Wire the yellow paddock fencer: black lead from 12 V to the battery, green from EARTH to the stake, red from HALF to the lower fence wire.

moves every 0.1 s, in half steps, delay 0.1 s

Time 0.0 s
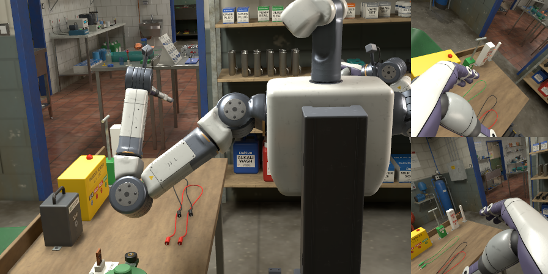C517 R592585669414551501480465592096t515488623i521606624m504606625r487607622l472604602e678636618 L458588650551552568583489446096t515512623i521394624m504394625r487393622l472396602e450630557

hold
Rm500498500
Ri498500500m500481499r500489501l500498501
Ri496500500m500456485r500458494l502476507
Ri495500500m502445462r502437467l506446496
Rm502460457r503450448l507439468
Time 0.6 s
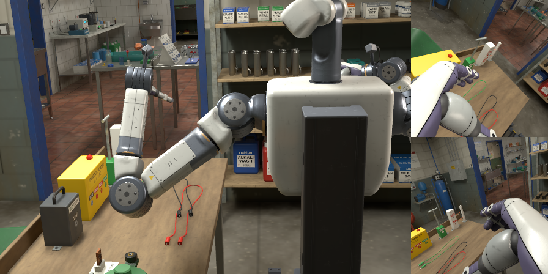C517 R592585669414551501480465592085t515488623i518605624m504571617r487576620l473588608e678636618 L458588650551552568583489446096t515512623i521394624m504394625r487393622l472396602e450630557

Ri498500500m502483470r502478457l505462455
Rm501496487l501489465
Rm500499494l500501487
Rt500501500i500499500m500500495r500501495l500502494
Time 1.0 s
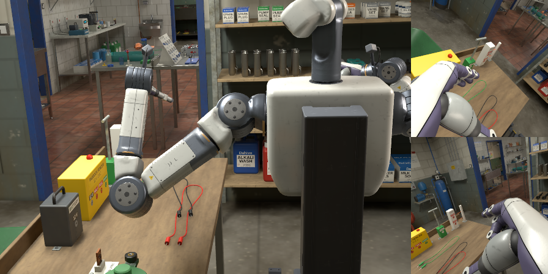C517 R592585669414551501480465592072t515488623i515605624m506544578r490540570l478538564e678636618 L458588650551552568583489446096t515512623i521394624m504394625r487393622l472396602e450630557

R496502501t500512501i500489501
R487504502t500515501i500487501
R485504501t500513499i500485495
R489502500t500511492i500486487
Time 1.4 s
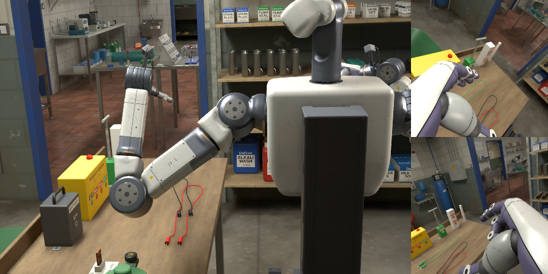C517 R590585670414551501480466592053t515500624i516593625m506544574r490540566l478539560e678636618 L458588650551552568583489446096t515512623i521394624m504394625r487393622l472396602e450630557

Rt500513484i500487483
Rt501510485i501490488
Rt501511490i501490495
Rt501511496
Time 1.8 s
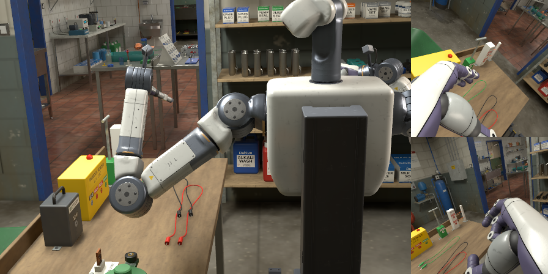C517 R589585670414551501480465592029t516515609i516576608m506544574r490540566l478539560e677636618 L458588650551552568583489446096t515512623i521394624m504394625r487393622l472396602e450630557

Ri501495500
Rt500502499i500496500
Rt500499500i500497500
Rt500499500
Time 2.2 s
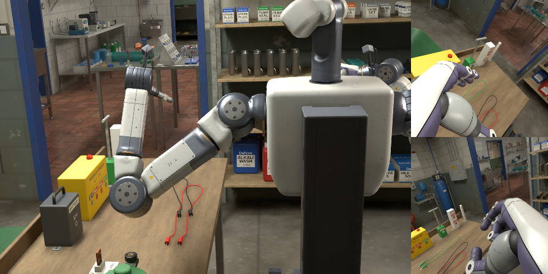C517 R589585670414551501480465592017t517524606i517568608m506544574r490540566l478539560e677636618 L458588650551552568583489446096t515512623i521394624m504394625r487393622l472396602e450630557

Rt500503500
Rt500501500i500498500
Rt500507498i501492497m500500498r500500498l501500498 B500500502
Rt500501499i500498499m500500501r500499500l501500500 B501500506
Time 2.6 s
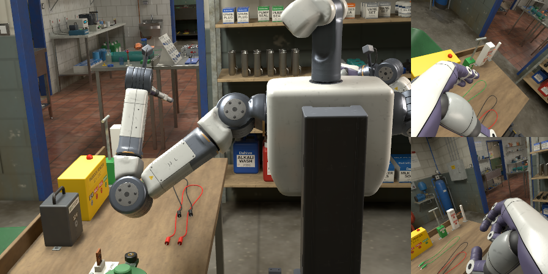C517 R589585670414551501480465592015t517525606i517566608m506543574r490540566l478539560e677636618 L458588650551552568583489446096t515512623i521394624m504394625r487393622l472396602e450630557

Rt501501500i500502500m500500501r500500501 B503500512
Ri499504502r500500501 B505500518
B506500524
B507500529
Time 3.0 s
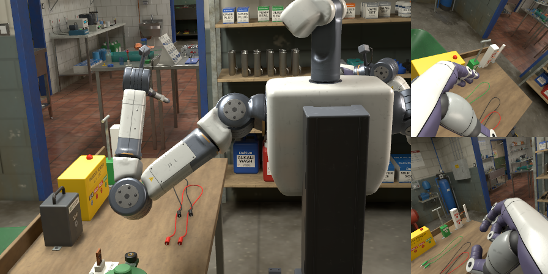C517 R585585671414551497477465591013t518527606i517566608m506543574r490540566l479539560e675636623 L455588647548552570585489449096t515512623i521394624m504394625r487393622l472396602e450630555

B509499534
B511499539
B512499545
B514498550
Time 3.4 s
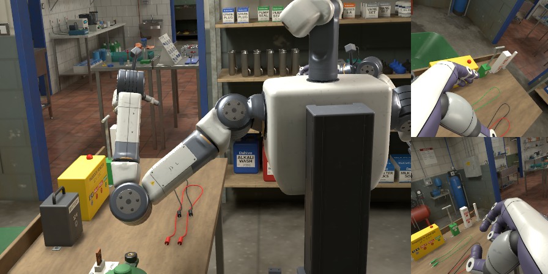C517 R574585676415551488467465588013t518527606i517567608m506543574r490540566l479539560e669636636 L447588638541552575590489458096t515512623i521394624m504394625r487393622l472396602e451630546

B516497553
B519497558
B520495563
B522493567
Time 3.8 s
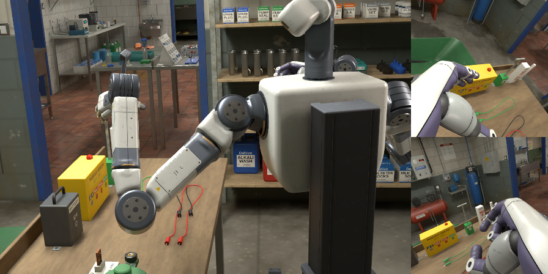C517 R556585682418551475453465581013t518527606i517567608m506543574r490540566l479539560e657636656 L436588623528552581596489474096t515512623i521394624m504394625r487393622l472396602e455630534

B524492569
B526490573
B527488576
B528485579
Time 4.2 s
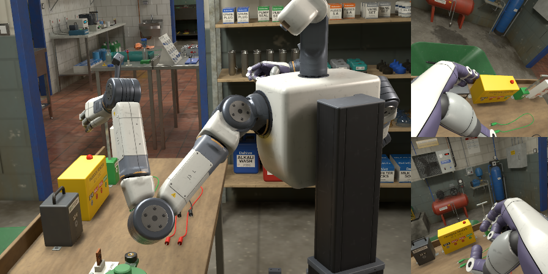C517 R534585687425551458438465570013t518527606i517567608m506543574r490540566l479539560e638636682 L429588605511552585599489494096t515512623i521394624m504394625r487393622l472396602e466630522

B529482582
B530480585
B530477586
B529474587
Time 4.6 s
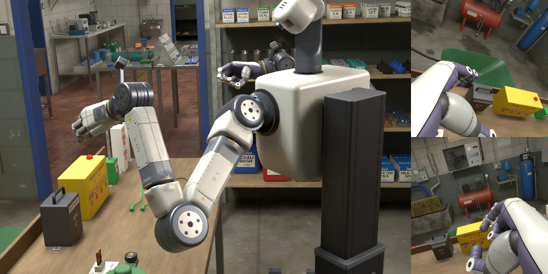C517 R511585688437551442423465553013t518527606i517567608m506543574r490540566l479539560e613636708 L429588584490552585598489518096t515512623i521394624m504394625r487393622l472396602e484630512

B528472589
B526470589
B525467590
B523466589
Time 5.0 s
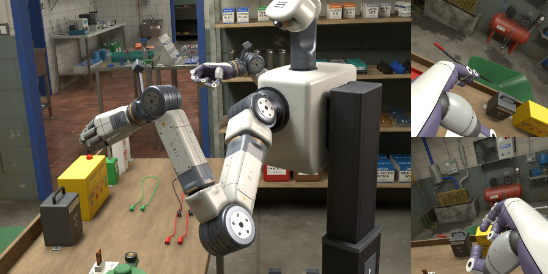C517 R491585685454551427412466531013t518527606i517567608m506543574r490540566l479539560e585636730 L438588563469552580590489542096t515512623i521394624m504394625r487393622l472396602e509630507

B521465590
B517464588
B515463588
B513464586
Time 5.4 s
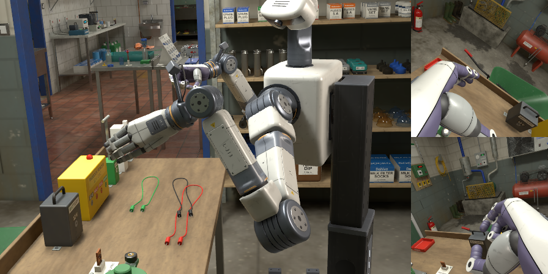C517 R476585677475551418406466508013t518527606i517567608m506543574r490540566l479539560e555636745 L457588546450552569576489564096t515512623i521394624m504394625r487393622l472396602e539630510

B509465584
B506466582
B505468580
B503469578
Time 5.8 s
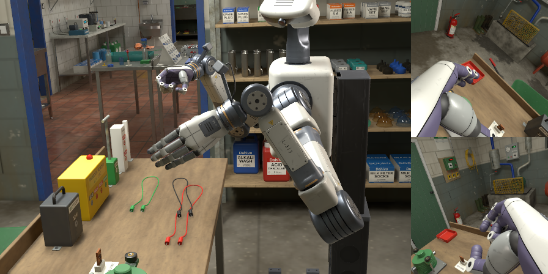C517 R469585666495551414407465485013t518527606i517567608m506543574r490540566l479539560e528636750 L482588534434552555558489581096t515512623i521394624m504394625r487393622l472396602e571630519

B500472574
B499474570
B498476567
B497478564
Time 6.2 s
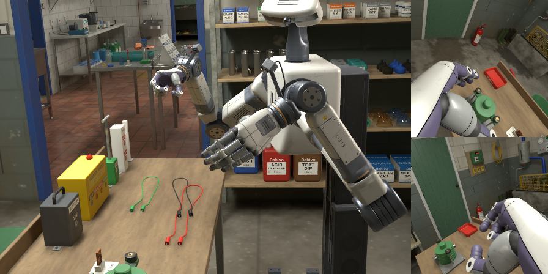C517 R468585653513551415413465465013t518527606i517567608m506543574r490540566l479539560e507636748 L509588527424552539540489591096t515512623i521394624m504394625r487393622l472396602e599630532

B496481560
B496483555
B496485550
B496487545
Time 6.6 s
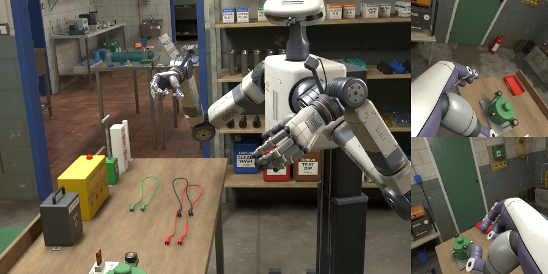C517 R471585642528551419420465451013t518527606i517567608m506543574r490540566l479539560e492636742 L533588524419552526524489597096t515512623i521394624m504394625r487393622l472396602e621630545

B496490541
B497492535
B497493530
B497494525
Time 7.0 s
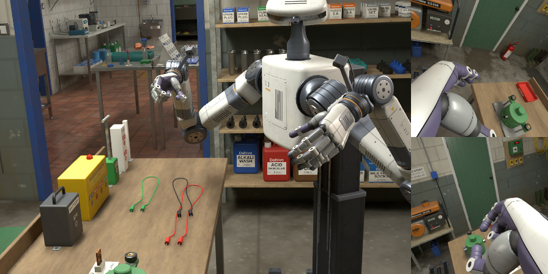C517 R475585634537551422426465442013t518527606i517567608m506543574r490540566l479539560e483636735 L549588524416552517513489599096t515512623i521394624m504394625r487393622l472396602e635630555

B498495519
B499497513
B499499507
hold
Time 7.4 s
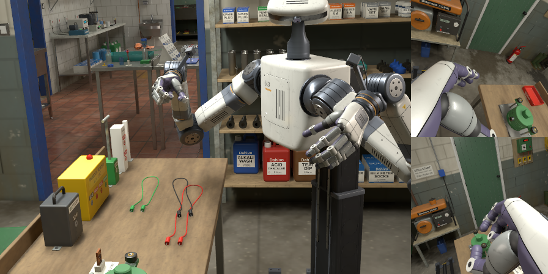C517 R476585630540551424429465439013t518527606i517567608m506543574r490540566l479539560e480636732 L557588524416552512508489599096t515512623i521394624m504394625r487393622l472396602e642630561

hold
hold
hold
hold
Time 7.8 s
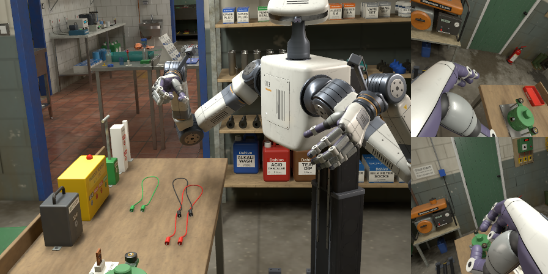C517 R477585630541551424429465439013t518527606i517567608m506543574r490540566l479539560e479636731 L557588524416552512507489599096t515512623i521394624m504394625r487393622l472396602e642630561

hold
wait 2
R502500501499500497500
R508500501497498490500
R514500503494494481500e509510505
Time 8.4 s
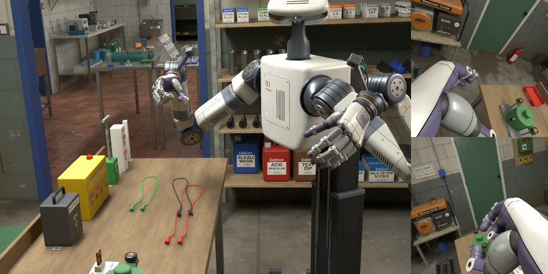C517 R477585630541551424429466439013t518527606i517567608m506543574r490540566l479539560e480637731 L557588524416552512507489599096t515512623i521394624m504394625r487393622l472396602e642630561

R520498503490492469500e514512509
R523496506487490459500e519516513
R528492510484488450500e524522515
R531490514483484441500e528526517
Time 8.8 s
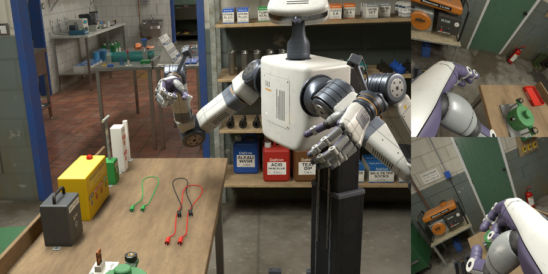C517 R481584630552538424426475437013t518527606i517567608m506543574r490540566l479539560e482639733 L557588524416552512507489599096t515512623i521394624m504394625r487393622l472396602e642630561

R532484518481482429500e534528519
R527480525480480420500e539530523
R520476533480480410500e545532527
R512474538479478401500e549532529
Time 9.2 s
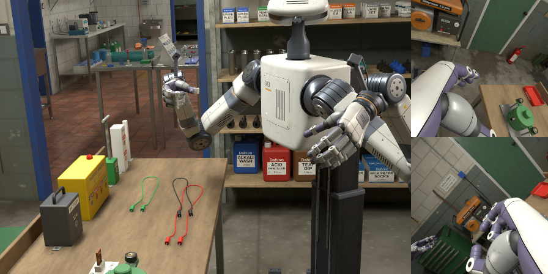C517 R487580634570501428428500430013t518527606i517567608m506543574r490540566l479539560e488644736 L557588524416552512507489599096t515512623i521394624m504394625r487393622l472396602e642630561

R499470544478474392500e555532531
R483472551477472383500e560532533
R464478557477470377500e564530534
R449490562475466370500e570528536
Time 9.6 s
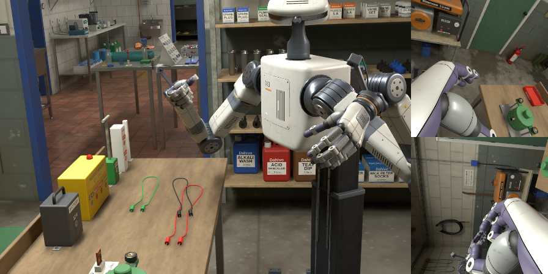C517 R488573641564451441448529420013t518527606i517567608m506543574r490540566l479539560e498650743 L557588524416552512507489599096t515512623i521394624m504394625r487393622l472396602e642630561

R434502565474464363500e574524538
R421522565473462358500e577520539
R412544566470462355500e581514540
R408568564465460351500e583510541
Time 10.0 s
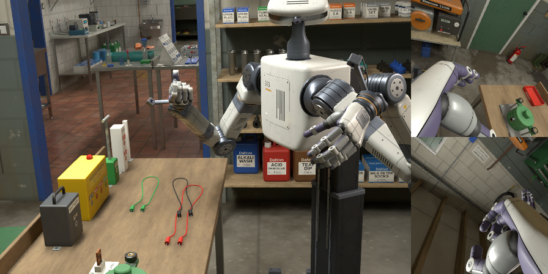C517 R473571656500407463508536407013t518527606i517567608m506543574r490540566l479539560e512655750 L557588524416552512508489599096t515512623i521394624m504394625r487393622l472396602e642630561

R413590562461462350500e585504542
R423614559457462350500e585498542
R437632556453466349500
R455648552449470347500
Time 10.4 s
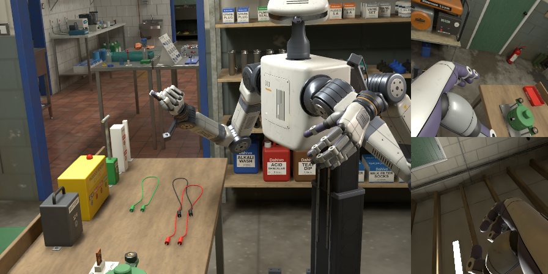C517 R453588668425439473545484412013t518527606i517567608m506543574r490540566l479539560e527655759 L557588524416552512508489599096t515512623i521394624m504394625r487393622l472396602e642630561

R477656547446476350500
R497654544445482359500
R511644545448490368500
R523630549451496378500
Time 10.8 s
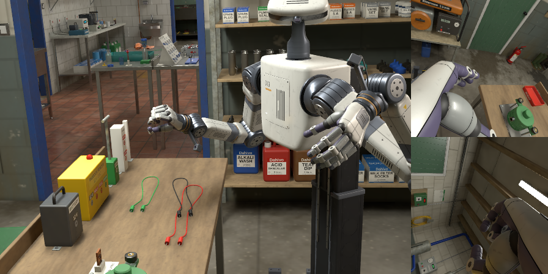C517 R446620677408518464510424435013t518527606i517567608m506543574r490540566l479539560e543652767 L557588524416552512507489599096t515512623i521394624m504394625r487393622l472396602e642630561

R530614551456502388500e561474526
R535598551461508398500e557478519
R540582547463510408500e553478513
R542570541464510417500e548476515
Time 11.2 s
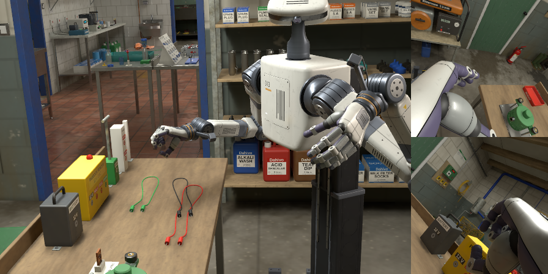C517 R453645686442565451449424460013t518527606i517567608m506543574r490540566l479539560e554646773 L557588524416552512507489599096t515512623i521394624m504394625r487393622l472396602e642630561

R546558538466510424500e544476514
R547546534470508430500e538476514
R547536530474508437500e534476512
R544528525476508444500e530476511
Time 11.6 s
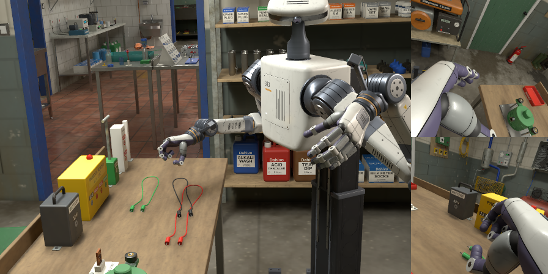C517 R463657693476574437414454479013t518527606i517567608m506543574r490540566l479539560e563641776 L557588524416552512507489599096t515512623i521394624m504394625r487393622l472396602e642630561

R541520521477506451500e526478510
R538514518482506457500
R533510514484504462500
R528506510488504470500
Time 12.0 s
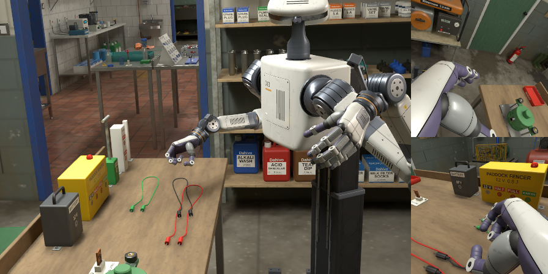C517 R472661697497568427402483488013t518527606i517567608m506543574r490540566l479539560e568637778 L557588524416552512507489599096t515512623i521394624m504394625r487393622l472396602e642630561

R520502509489502477500
R513502505493502485500
R508500503
R502500501499500497500
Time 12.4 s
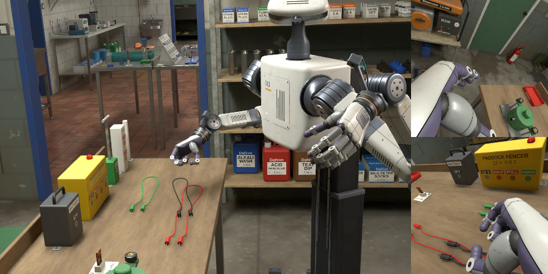C517 R477662699506562422400499491013t518527606i517567608m506543574r490540566l479539560e570634779 L557588524416552512507489599096t515512623i521394624m504394625r487393622l472396602e642630561

hold
hold
hold
R501526479e501524481
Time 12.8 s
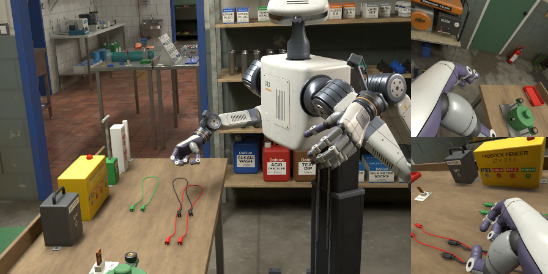C517 R477662699507562421400500491013t518527606i517567608m506543574r490540566l479539560e570634780 L557588524416552512507489599096t515512623i521394624m504394625r487393622l472396602e642630561

R505552457
R506572438
R507576434
R504568442
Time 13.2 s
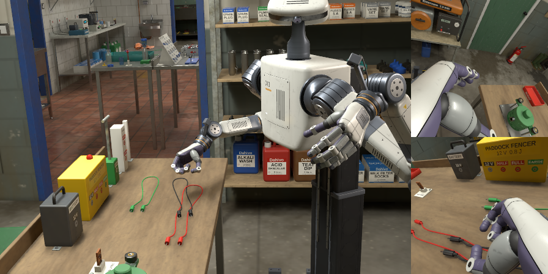C517 R478670693507561421400500491013t518527606i517567608m506543574r490540566l479539560e570640774 L557588524416552512507489599096t515512623i521394624m504394625r487393622l472396602e642630561

R506554455
R503530475
R502512490
hold
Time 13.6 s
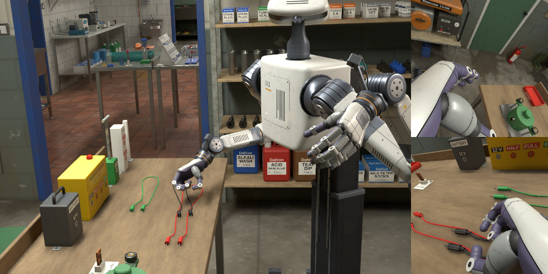C517 R479681683507561421400500491013t518527606i517567608m506543574r490540566l479539560e570647767 L557588524416552512507489599096t515512623i521394624m504394625r487393622l472396602e642630561

R500500500
hold
R501502492506500502500
R503506475513500505500
R504508461524502511500
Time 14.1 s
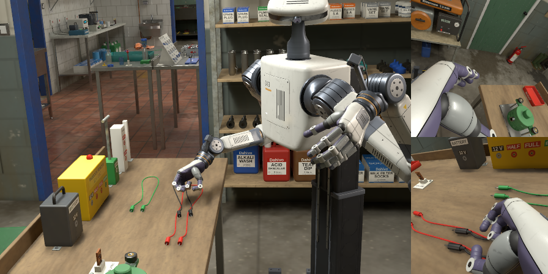C517 R479681683507562422400500491013t518527606i517567608m506543574r490540566l479539560e570648766 L557588524416552512507489599096t515512623i521394624m504394625r487393622l472396602e642630561

R506510453533504514500
R506510453539504516500
R506510455539504516500e518536417
R503514456539504516500e504526436
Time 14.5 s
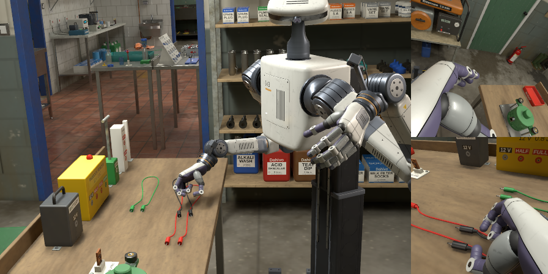C517 R479684675500576435401493492013t518527606i517567608m506543574r490540566l479539560e575656751 L557588524416552512507489599096t515512623i521394624m504394625r487393622l472396602e642630561

R503518456539504516500e500522442
R504526461535502515500e498516454
R503534474524502511500e494510481
R502538488513500505500e489502507
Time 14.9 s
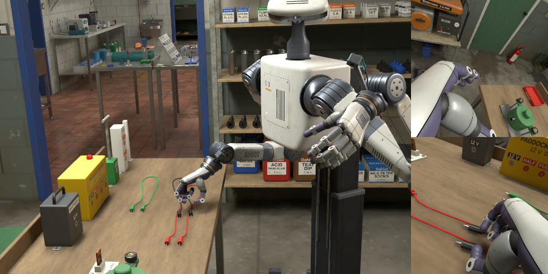C517 R480687668490589456402485492013t518527606i517567608m506543574r490540566l479539560e576661739 L557588524416552512507489599096t515512623i521394624m504394625r487393622l472396602e642630561

R501532498506500502500e487500517
R499522502e490498516
Re495498509
hold
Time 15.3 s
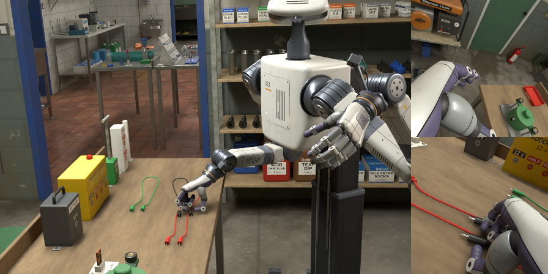C517 R480694666488592462402483491013t518527606i517567608m506543574r490540566l479539560e574661741 L557588524416552512507489599096t515512623i521394624m504394625r487393622l472396602e642630561

hold
hold
R501504498t500505501i501495500e497500503
R501506496e493500508
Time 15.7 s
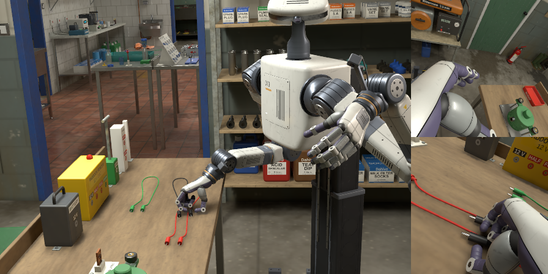C517 R480694666488592462402483491013t518527606i517566608m506543574r490540566l479539560e573661741 L557588524416552512507489599096t515512623i521394624m504394625r487393622l472396602e642630561

R501506496t500504500i501495500e489500513
R501504498i501495500e488500515
Rt500501500i500495500e491498512
R501502503t500502500i500495500
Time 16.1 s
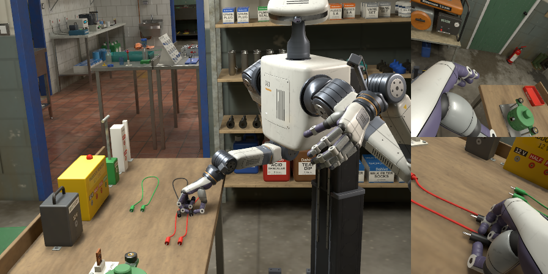C517 R480695666488591462402483491005t518532607i519560608m506543574r490540566l479539560e572661743 L557588524416552512507489599096t515512623i521394624m504394625r487393622l472396602e642630561

Rt500503500i500499500
R501500503t500504497i501494497l500500499
R499500502t502516491i504484489m500500497r500500497l500500498
Rt503525482i506475480l500500497
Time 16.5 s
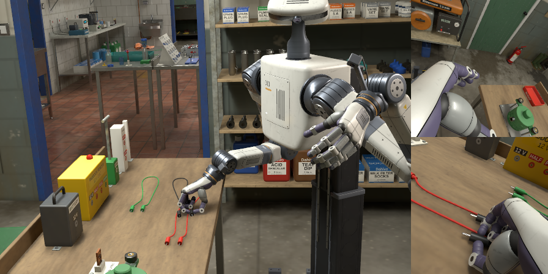C517 R480695666488592462402483491002t518534606i518557608m506543574r490540566l479539559e571660744 L557588524416552512507489599096t515512623i521394624m504394625r487393622l472396602e642630561

Rt504528479i507474477m500500497r500500497
R500500500t503527481i506475480m500500497r500500497l501500497
Rt502523485i505477483m500500497r500500497
R500494500t501518489i504480487m500500497r500500497l501501498
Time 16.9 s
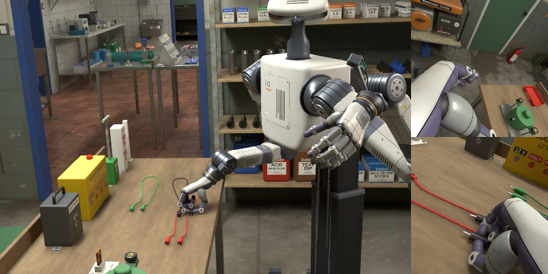C517 R480695666488592462402483491000t518535606i518557608m506544570r490540562l479540556e571660744 L557588524416552512507489599096t515512623i521394624m504394625r487393622l472396602e642630561

R500484500t501514492i504484490m500500497r500500497l500500498
R494466500499504497500i503484490m500500497l500500498
R485446499499510496500m500500497r500501497l500500498e468514495
R468436499498522487500e448526474
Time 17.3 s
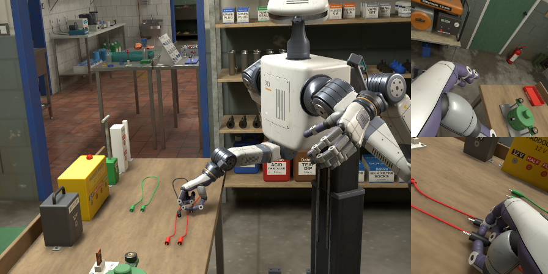C517 R480691666488591461402484493001t518535607i518557609m506544566r490540559l479540553e571661744 L557588524416552512507489599096t515512623i521394624m504394625r487393622l472396602e642630561

R454434498497538480500m500501497l500501498e425536449
R444442496495548473500t501516490i504483488r500501499e409538428
R441454498494552470500l500501499e396532430
R441466500489554471500t501519488i504481486r499502499e393522437
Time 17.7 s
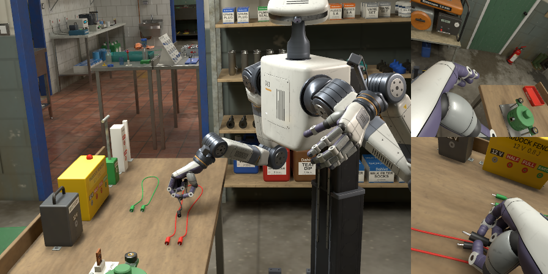C517 R471679666491592462402498517001t518535606i518557609m506545563r490541557l478541551e558667736 L557588524416552512507489599096t515512623i521394624m504394625r487393622l472396602e642630561

R442474500487554472500t502522486i505478483l500501500e396512447
R442478500484554473500t503524483i506476480e401504455
R444482501484554473500t502521487i505479484m500501499r500501499l500501499e407496462
R444486501481554476500t501517490i504482488e418490468
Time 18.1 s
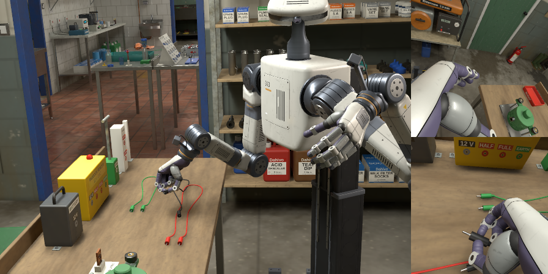C517 R460674666493589456415519550001t518535606i518557609m506545563r490543556l478542551e538670725 L557588524416552512507489599096t515512623i521394624m504394625r487393622l472396602e642630561

R446490502479554477500t501514492i504484490e428488476
R446494502475554480500e439488482
R446498502474554484500m500500501e445488486
R446502502473554486500e454488492
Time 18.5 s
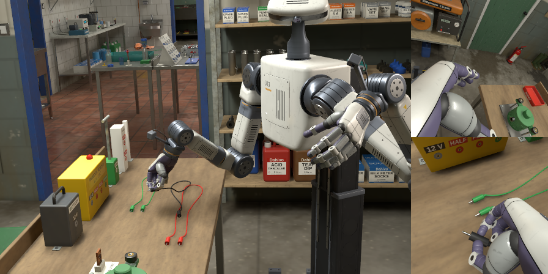C517 R449672665488583446442538572002t518534607i518557609m506546562r490543555l478543550e524667720 L557588524416552512507489599096t515512623i521394624m504394625r487393622l472396602e642630561

R444504501472554490500e461488496
R445510499469554491500e468488499
R445516499468554495500e473490503
R443520498469554497500e480492503
